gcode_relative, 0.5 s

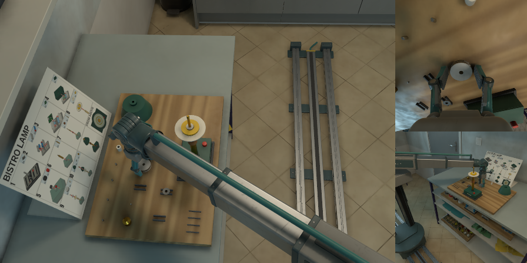R 520 747 41, 0 0 -100, 93 -37 0, 57. Base. Camera -57 397 1218, 52 13 -85, 12 -99 -8

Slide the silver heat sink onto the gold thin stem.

G91 G1 X0.0 Y0.0 Z0.0 A0.0 B0.0 C0.0 S28.8
